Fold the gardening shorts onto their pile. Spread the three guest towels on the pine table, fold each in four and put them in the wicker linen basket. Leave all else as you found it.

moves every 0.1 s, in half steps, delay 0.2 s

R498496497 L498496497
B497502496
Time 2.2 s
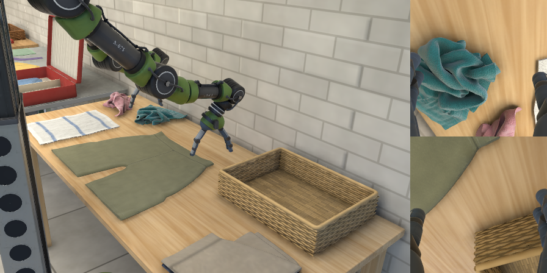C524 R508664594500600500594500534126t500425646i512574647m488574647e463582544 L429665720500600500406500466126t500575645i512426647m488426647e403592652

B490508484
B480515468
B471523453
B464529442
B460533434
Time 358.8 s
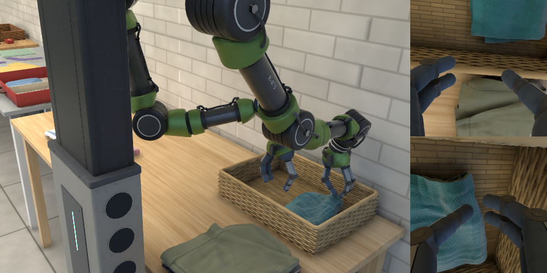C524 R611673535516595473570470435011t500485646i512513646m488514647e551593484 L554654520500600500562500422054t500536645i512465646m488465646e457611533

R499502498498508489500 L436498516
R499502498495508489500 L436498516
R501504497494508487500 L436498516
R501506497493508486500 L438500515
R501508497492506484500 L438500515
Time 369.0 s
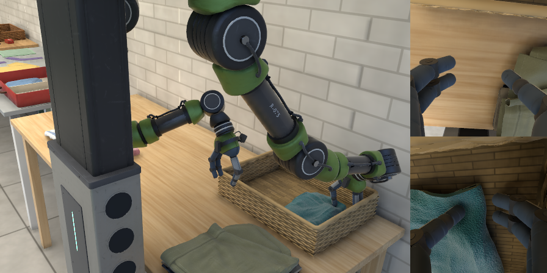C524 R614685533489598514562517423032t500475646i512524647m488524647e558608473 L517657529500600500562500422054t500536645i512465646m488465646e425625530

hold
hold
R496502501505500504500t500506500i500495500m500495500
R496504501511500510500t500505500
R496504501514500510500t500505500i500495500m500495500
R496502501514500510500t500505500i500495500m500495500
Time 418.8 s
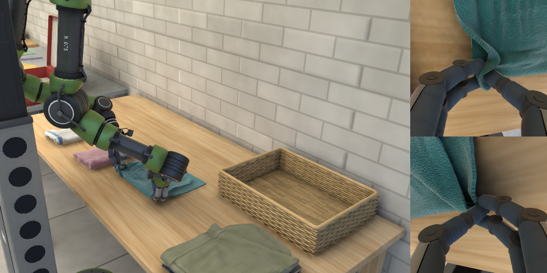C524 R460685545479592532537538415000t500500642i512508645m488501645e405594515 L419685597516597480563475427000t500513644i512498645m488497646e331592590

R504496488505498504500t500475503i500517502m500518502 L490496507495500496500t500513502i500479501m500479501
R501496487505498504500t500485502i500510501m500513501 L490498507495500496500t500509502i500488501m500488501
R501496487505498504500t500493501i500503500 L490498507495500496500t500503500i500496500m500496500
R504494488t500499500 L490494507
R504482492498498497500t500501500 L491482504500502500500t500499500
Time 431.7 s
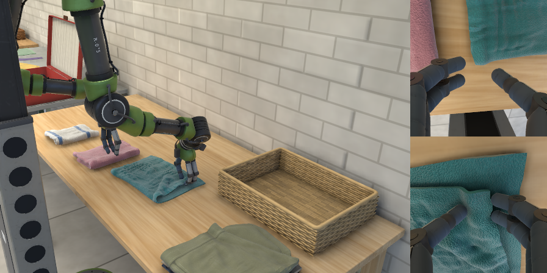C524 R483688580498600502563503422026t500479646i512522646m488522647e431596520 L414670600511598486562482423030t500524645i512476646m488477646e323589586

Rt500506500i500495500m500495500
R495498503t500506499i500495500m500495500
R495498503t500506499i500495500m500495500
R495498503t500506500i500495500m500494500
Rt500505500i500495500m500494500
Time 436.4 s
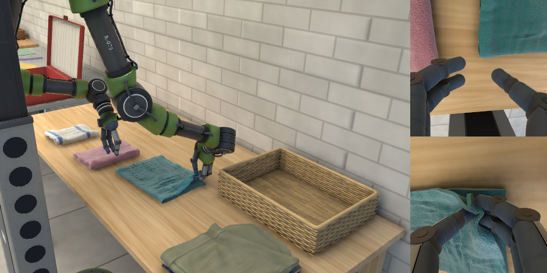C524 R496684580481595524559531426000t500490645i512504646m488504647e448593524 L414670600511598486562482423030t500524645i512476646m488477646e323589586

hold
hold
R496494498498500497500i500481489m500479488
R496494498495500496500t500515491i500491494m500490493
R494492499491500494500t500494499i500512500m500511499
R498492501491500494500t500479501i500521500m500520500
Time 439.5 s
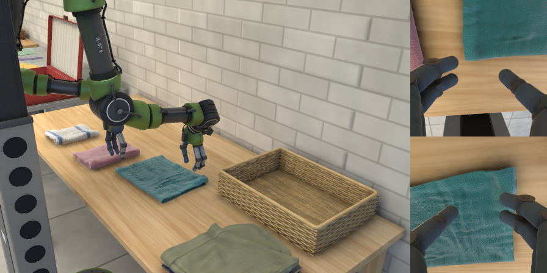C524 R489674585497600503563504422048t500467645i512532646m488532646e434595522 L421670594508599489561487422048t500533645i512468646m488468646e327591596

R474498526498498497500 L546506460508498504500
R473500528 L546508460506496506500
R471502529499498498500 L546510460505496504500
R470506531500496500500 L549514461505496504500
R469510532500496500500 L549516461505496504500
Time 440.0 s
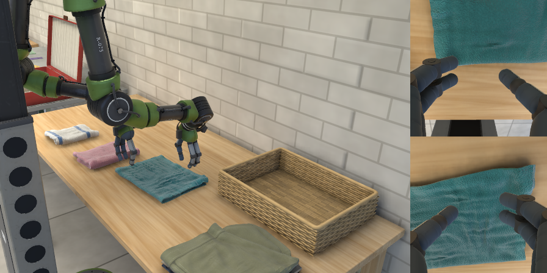C524 R483674591499600501564501423048t500467645i512532646m488532646e433595522 L431673586503600495563494422048t500533645i512468646m488468646e336594602

R469516532500494500500 L547520462504496502500
R471520529 L542524465504496502500
R475524524500496500500 L535528470
R477526520 L527532472503496501500
R484532515500498500500 L520536480503496501500
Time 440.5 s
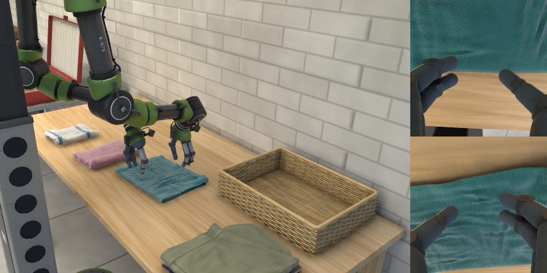C524 R478678598499600500566501425048t500467645i512532646m488532646e433595525 L441677578501600499565498424048t500533645i512468646m488468646e348596603

R487534509500498500500 L513536484
R492534505 L508532490500496500500
R494528502 L504526492
R496516501 L501516494
hold
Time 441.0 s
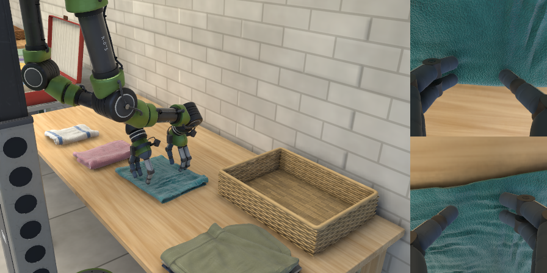C524 R475685601499600500567500426048t500467645i512532646m488532646e435594528 L445685574500600500567500426048t500533645i512468646m488468646e355596602

L499500498
R497498499
hold
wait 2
R499500498 L497500499
L497502499
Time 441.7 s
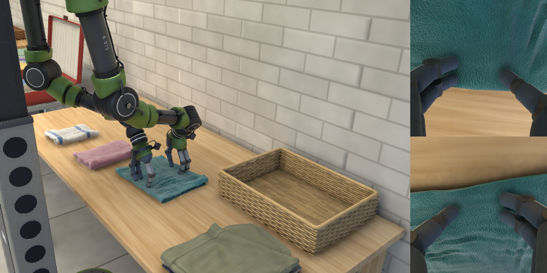C524 R474687601499600500567501426048t500467645i512532646m488532646e436594528 L445687574500600500567500426048t500533645i512468646m488468646e355596602

R499500498 L497504499
R499500498 L499504498
Ri500499500 L499506498
R497500499
R497500499 L497500499m500500501
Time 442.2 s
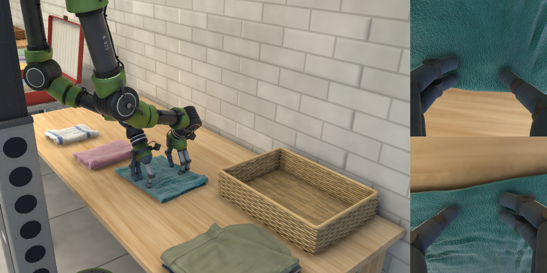C524 R474687601499600500567500426048t500467645i512532646m488532646e436594528 L445688574500600500567500426048t500533645i512468646m488468646e356596602

R497500499500498500500 L497500499
R499500498
hold
Rm500501500
Li500500501
Ri500500501
Rt500504500i500496500m500496500 Lt500496500i500504500m500505500
Rt500505500i500495500 Lt500495500i500505500
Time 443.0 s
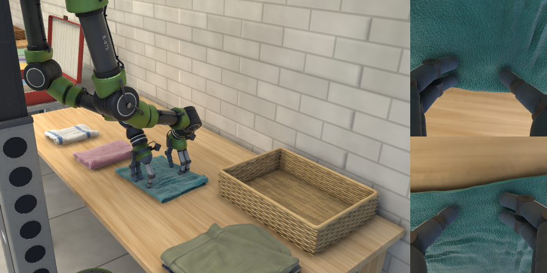C524 R474688601499600500568500427048t500467645i512532647m488532646e436594529 L445688574500600500567500426048t500533645i512468647m488468647e356596602

Ri500495500m500495500 Li500505500m500505500
R497502499t500505500i500495500m500496500 Lt500495500i500505500m500505500
Rt500505500i500495500m500496500 Lt500495500i500505500m500505500
R497500499t500505500i500495500m500496500 L499502498t500495500i500505500m500505500
Rt500505500i500495500m500496500 Lt500495500i500505500m500505500
R499500498t500505500i500495500m500496500 Lt500495500i500505500m500505500
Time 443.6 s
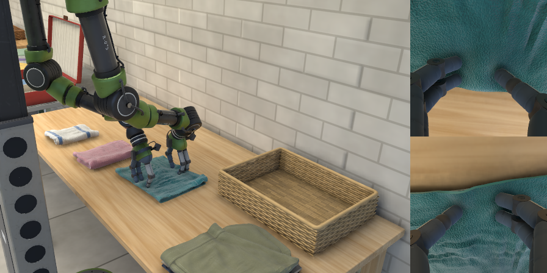C524 R474688601499600500568500427036t500473645i512527647m488527646e436594529 L445688574500600500567500426036t500526645i512473647m488474647e356596602

Rt500505500i500495500m500496500 L497502499t500495500i500505500m500505500
Rt500505500i500495500m500496500 Lt500495500i500505500m500505500
Rt500505500i500495500m500496500 Lt500495500i500505500m500505500
Rt500505500i500494500m500496500 Lt500495500i500505500m500505500
Rt500506500i500494500m500496500 Lt500495500i500505500m500505500
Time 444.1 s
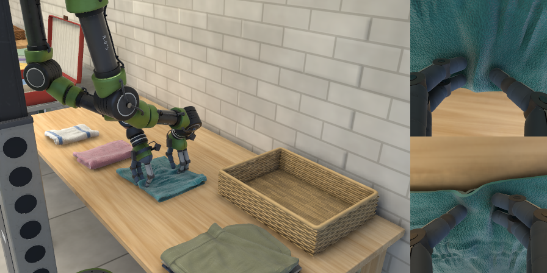C524 R474688601499600500568500427027t500479646i512522647m488522646e436594529 L445688574500600500567500426024t500520646i512479647m488479646e356596602

Rt500506500i500494500m500496500 Lt500495500i500505500m500505500
Rt500506499i500494499m500495500 Lt500494500i500505500m500505500
Rt500506499i500494499m500495500 Lt500494500i500505500m500505500
Rt500506500i500494500m500495500 Lt500494500i500506500m500505500
Ri500495500m500495500 Lt500499499i500506500m500506500
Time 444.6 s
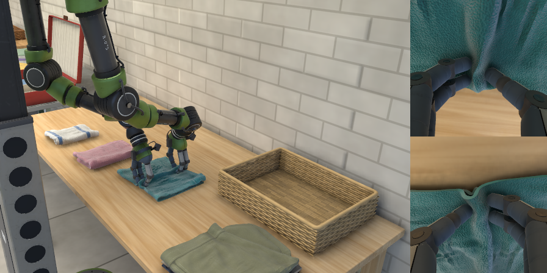C524 R474688601499600500568500427016t500485646i512518647m488518647e436594529 L445688574500600500567500426014t500516646i512484647m488484647e356596602

Rt500505500i500494500m500495500 Li500507500
Rt500500499i500493499m500494499 Li500508499m500507499
Rt500500499i500493499m500494499 Li500503499m500507499
Ri500498499m500493499 Lm500507499
R499500498 L499502498m500504500
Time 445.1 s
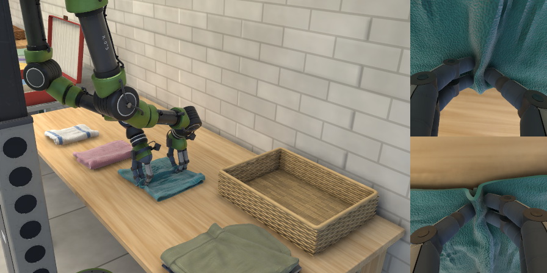C524 R474687601499600500568500427009t500488646i512514648m488514647e436594529 L445688574500600500567500426010t500515646i512488648m488488647e356596602

Ri500499499m500494500 Lt500489495i500511496m500508496
Rm500493499 Lt500479490i500518492m500516492
Rm500492499 Lt500473485i500524488m500522488
R497502499t500507497i500495498m500493497 Li500522489
Rt500517492i500487495m500486493 Lm500520490
Rt500525486i500480491m500479489 Lt500476487
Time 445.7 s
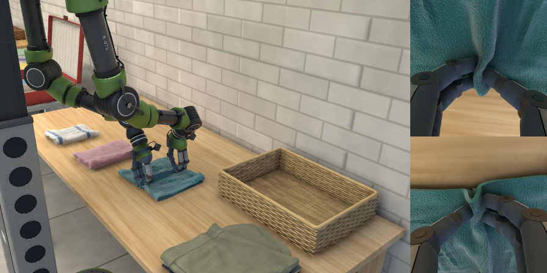C524 R475687601499600500568500427007t500487646i512512647m488509648e436594529 L445688574500600500567500426003t500512644i512491646m488492646e356596602

Rt500526486i500480491m500478488
L499502498i500521490
Rt500523487
hold
hold
L499502498
hold
R499502498
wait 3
R499494498 L499496498
R499488498 L499488498
R499480498 L497480499
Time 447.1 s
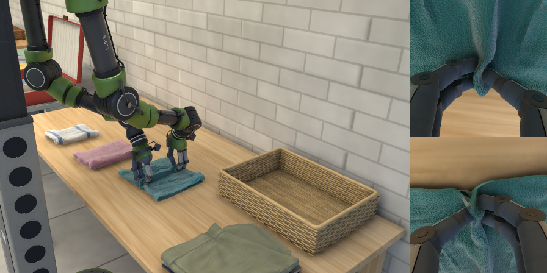C524 R474688601499600500568500427000t500491644i512507645m488508647e436594529 L445688574500600500567500426003t500512644i512491646m488492646e356596602

R499472498499502498500 L497472499
R499464498 L496464498
R499458498 L496458498
R500452500502502499500 L496452498
R498450501 L497448499500502500500
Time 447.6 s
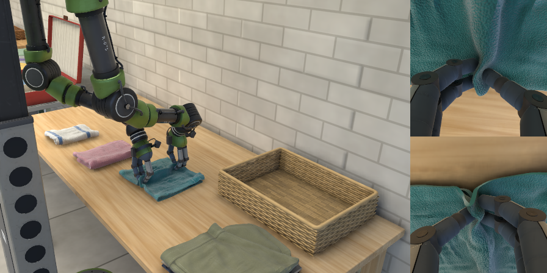C524 R475683600500600499568500426000t500491643i512507645m488508647e434595526 L445683574500600500567500426003t500512644i512492646m488492646e354596602

R498444501500504500500 L498444501
R498440501500504500500 L499440503
R500438500 L498438504500502500500
R500438500500502500500 L496438505
R499438503500504500500 L496438505500504500500
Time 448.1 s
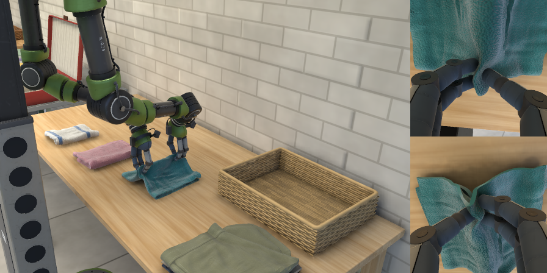C524 R475674601500600500566500425000t500491643i512507645m488508647e432595524 L445674574500600500567499426003t500512644i512492646m488492646e351596603

R501436504 L496438508
R502438506500504500500 L497438509501504502500
R502438506 L498440511
R501440509500502500500 L499442513501504502500
R502442511498502501500 L499442513
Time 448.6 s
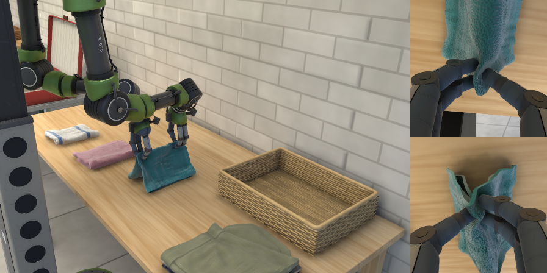C524 R475660602500600500564500424000t500492643i512507645m488508647e431596522 L445660576500600500565500424003t500512644i512492646m488492646e348596603

R504442514 L501442516
R507442517500502500500 L504442521500502500500
R508442523 L506444527
R509444528 L508444531500502500500
R512444533502502499500 L509446532
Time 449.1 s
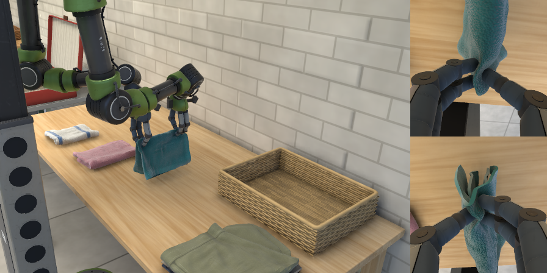C524 R476648605500600500563500423000t500492643i512507645m488508646e433595525 L445648580500600500564500423003t500512644i512492646m488492646e349596603

R513446534 L513448534
R515450538 L514450536
R515454538500502500500 L515452538
R515458538 L514458539500502500500
R515460538 L515460538
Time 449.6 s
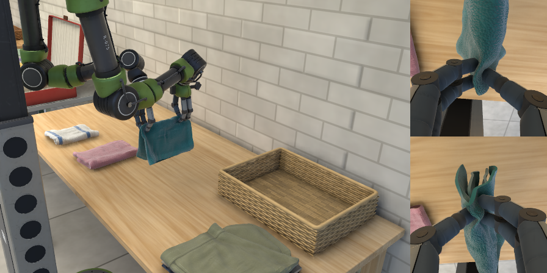C524 R479638611500600500563500422000t500492643i512507645m488508646e436594530 L448638586500600500563500422003t500512644i512492646m488492646e352596602

R518462538 L515464538
R519464540 L516466540
R519468540498500501500 L519468543
R520468542 L521468543
R522470545500500500500 L522470545
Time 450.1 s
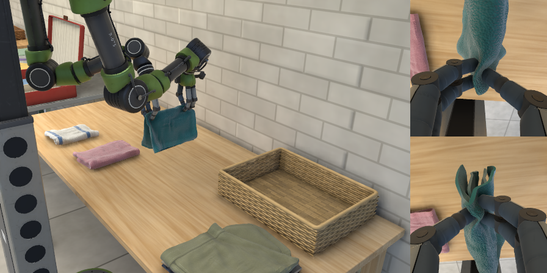C524 R483630620500600500562500422000t500492643i512507645m488508646e443590540 L452630596500600500562499422003t500512644i512492646m488492646e359596602

R523472547 L523472547
R523474547 L522476545
R524476544 L521478543
R523480542 L522480541
R521482539 L521482539
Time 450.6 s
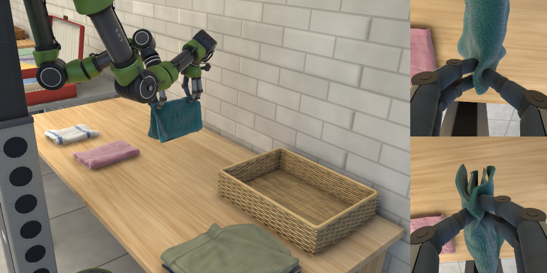C524 R488624630500600499562500422000t500492643i512507645m488508646e450586549 L457624606500600499563499422003t500512644i512492646m488492646e366596604

R517486534 L519486536
R515488531 L515488531
R514490525 L514490525
R511490521 L510492519
R506494513502502499500
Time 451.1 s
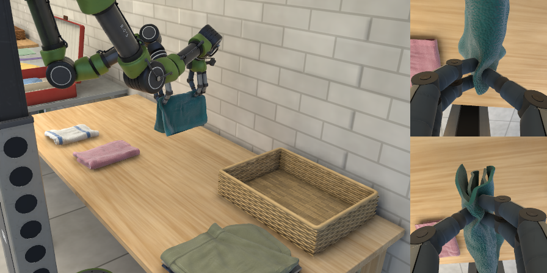C524 R493622638500600500562500422000t500492643i512507645m488508646e454581556 L462622614500600500563500422003t500512644i512492646m488492646e372595606

hold
hold
R498496497
hold
hold
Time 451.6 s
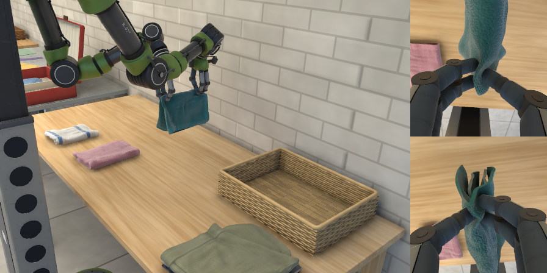C524 R494621641500600500562500421000t500492643i512507645m488508646e455580557 L463621616500600500563500422003t500512644i512492646m488492646e374594607

hold
hold
hold
hold
hold
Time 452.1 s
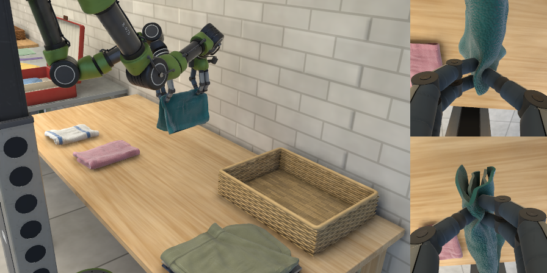C524 R494621640500600500562500421000t500492643i512507645m488508646e455580557 L463621616500600500563500422003t500512644i512492646m488492646e374594607

hold
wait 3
B500498500
B502492500
B504484501
B506474501
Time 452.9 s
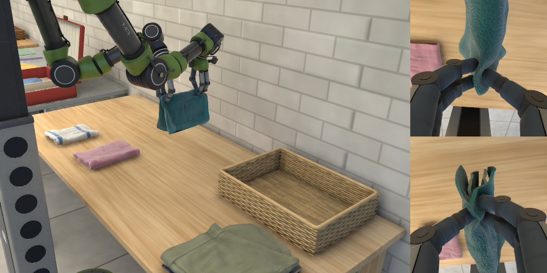C524 R494621640500600500562500421000t500492643i512507645m488508646e456580556 L463621615500600500563499422003t500512644i512492646m488492646e375594606

B507466501
B509458501
B510451501
B512445501
B513441501
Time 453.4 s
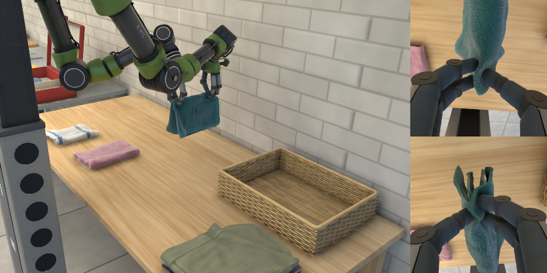C524 R508621629500600500562500422000t500492643i512507645m488508646e467580548 L476621605500600500563500422003t500512644i512492646m488492646e385594597

B514438502
B514435502
B514433502
B514433501
B514434501
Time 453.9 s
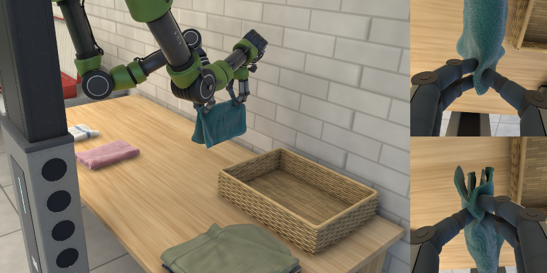C524 R533621608500600500563500422000t500492643i512507645m488508646e492580527 L502621584500600500563500423003t500512644i512492646m488492646e410594576

B514436502
B514439502
B513444501
B511450501
B509456501
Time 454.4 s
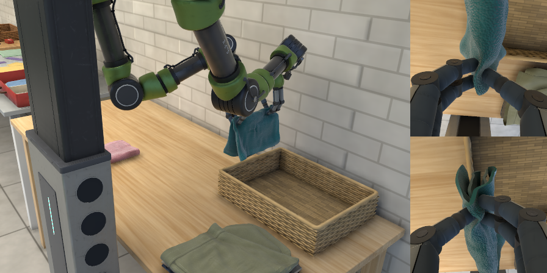C524 R562621584500600500563500422000t500492643i512507645m488508646e524580501 L532621559500600500564500423003t500512644i512492646m488492646e442594549

B508463501
B506471501
B504479501
B502488500
L494496502
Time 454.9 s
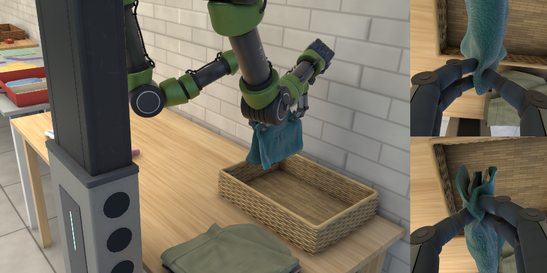C524 R576621573500600500563500423000t500492643i512507645m488508646e537580490 L545621548500600500564500423003t500512644i512492646m488492646e455594538

hold
hold
hold
hold
hold
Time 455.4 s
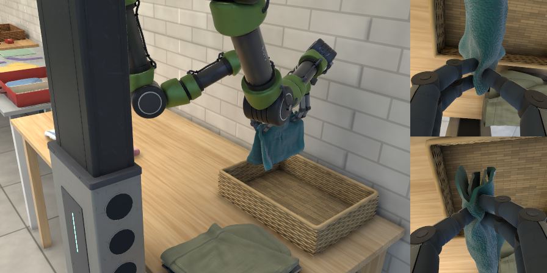C524 R576621573500600500563500423000t500492643i512507645m488508646e539580489 L546621548500600500564500423003t500512644i512492646m488492646e457594537

R499498496 L501500497
R498508497e501510502 L499508498e501512502
R497524499e501526502 L497524499e501528502
R497542499e501542502 L496542498e500544500
R497558499e501550502 L497558499e497552499
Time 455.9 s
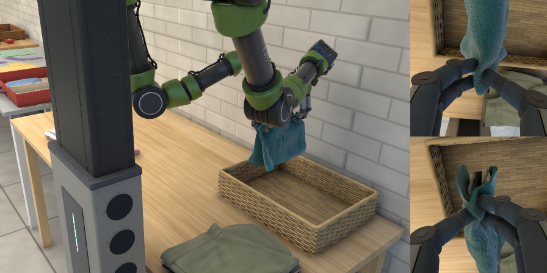C524 R577623572500600500563500423000t500492643i512507645m488508646e539582488 L546623547500600500564500423003t500512644i512492646m488492646e457596536

R499560498e501552502 L499560498e497554499
R499556498e501552502 L499556498e500554500
R499550498e501552502 L499552498e500554500
R499548498e501552502 L498550497e500554500
R499548498e501552502 L496548498e501554502
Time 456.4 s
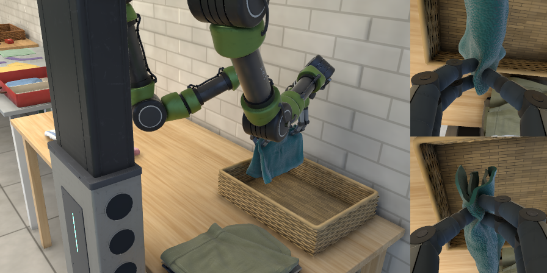C524 R577636572500600500563500423000t500492643i512507645m488508646e539593488 L546636547500600500564500423003t500512644i512492646m488492646e457607536

R499548498e501552502 L499548498e503554501
R499546498e502552503 L499546498e503554501
R499536498e502550503 L499536498e506552501
Re502532503 L499520498e504536502
hold
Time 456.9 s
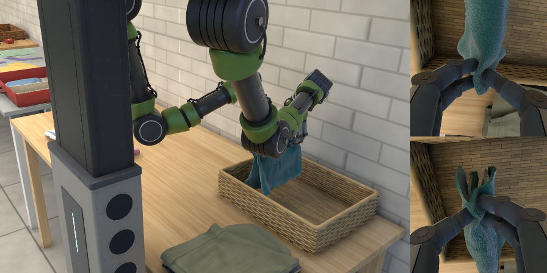C524 R577646572500600500563500423000t500492643i512507645m488508646e539604488 L546646547500600500564500423003t500512644i512492646m488492646e457619536

R497498499
hold
hold
hold
hold
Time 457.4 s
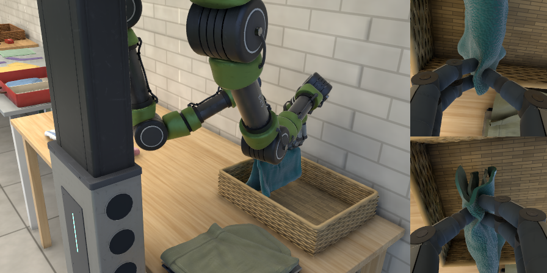C524 R577647572500600500563500423000t500492643i512507645m488508646e539606488 L546647547500600500564500423003t500512644i512492646m488492646e457621537

hold
hold
hold
hold
hold
hold
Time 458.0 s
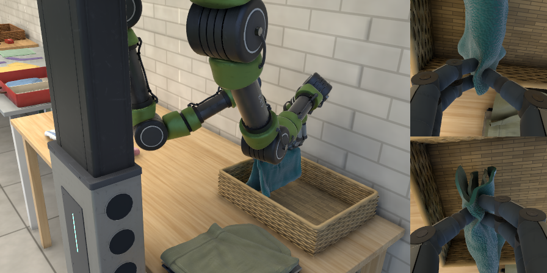C524 R577647572500600500563500423000t500492643i512507645m488508646e539606488 L546647547500600500564500423003t500512644i512492646m488492646e457621537

hold
R502502499 L500502500
R503508501503500501500 L501508502501500502500
R506516501504500502500 L504516502504500502500
R508522502505502504500 L508522502505502504500
R512526500505502504500 L510526501508502504500
R514528496508502504500 L511528498508502504500
R514530493509500506500 L511530495509500506500
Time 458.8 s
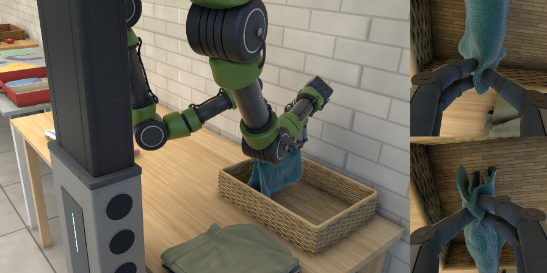C524 R578651573499600502563502422000t500492643i512507645m488508646e540606488 L547651548498600502564502423003t500512644i512492646m488492646e458620537

R515530486510500508500 L511530488510500508500
R517528482512500511500 L514528481512502511500
R518528476512500511500 L518526476512502511500
R522526471512502511500 L522526471512502511500
R522524469514502510500 L522524469513502508500
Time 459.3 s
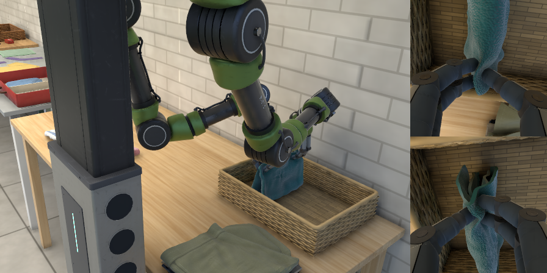C524 R581658571493599509562511423000t500492643i512507645m488507646e542607485 L550658546492599509563512423003t500512644i512492646m488492646e462620536

R522522469514500510500 L521522467513502508500
R522520469514500510500 L521520467513502508500
R522518469511500510500 L522518469513500508500
R522518469510500508500 L522518469510500508500
R524516467509500506500 L524518467509500506500
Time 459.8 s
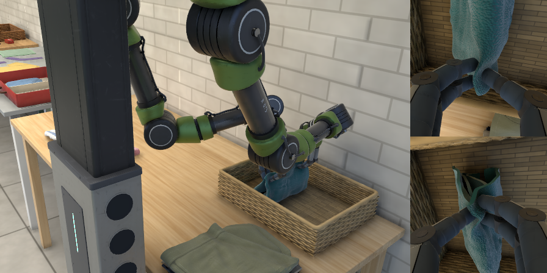C524 R586663565485597518561523424000t500491643i512507645m488507646e544609480 L555663540485597518560523424003t500511644i512491646m488492646e468618534

R523516466509500506500 L524516467509500506500
R523514466509500506500 L523516466508500504500
R523516466508500504500 L521514467505500504500
R522514469505500504500 L521514467504500502500
R522516469 L522514469504500502500
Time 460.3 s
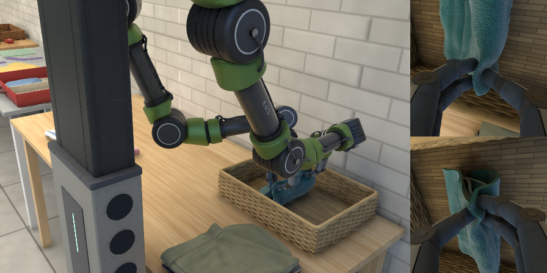C524 R591667558480595525559532426000t500491643i512507645m488507646e547609476 L560667534480595525559532426003t500511643i512491646m488492646e475616531

R524514470501500502500 L522516469
R522516469 L522516469
R522516469 L522516469
R521516470499500498500 L522516469499500498500
R524514470498500497500 L521516470496500498500
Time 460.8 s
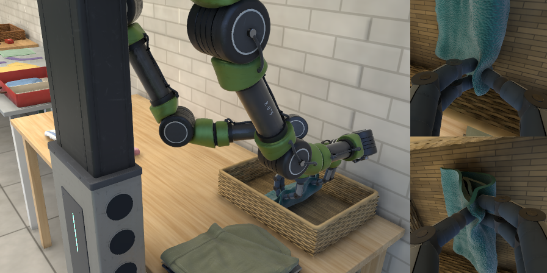C524 R597671552479594526559534426000t500491643i512507645m488507646e550608474 L566671527479594527559534427003t500511643i512491646m488492646e481613529

R521516470497500495500 L521516470495500496500
R521516470495500496500 L521516470494500494500
R521516470494500494500 L521516470494500494500
R522516471494500494500 L522516471494500494500
R522514471493500493500 L522516471491500494500
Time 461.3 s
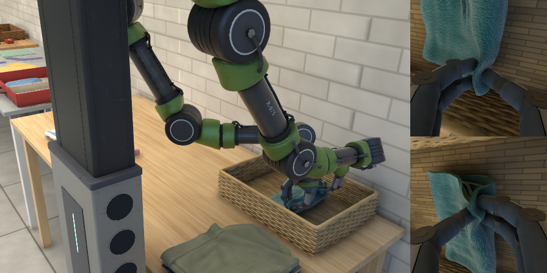C524 R602676545481595524559531426000t500491643i512507645m488507646e552607473 L571676520480595524559531426003t500511643i512491646m488492646e485611527

R521514470491502494500 L521516470491500494500
R521514470490502492500 L521514470490502492500
R519514471490500492500 L519514471489502490500
R519512474490500492500 L519514474489500490500
R518510476490500492500 L515512476490498492500
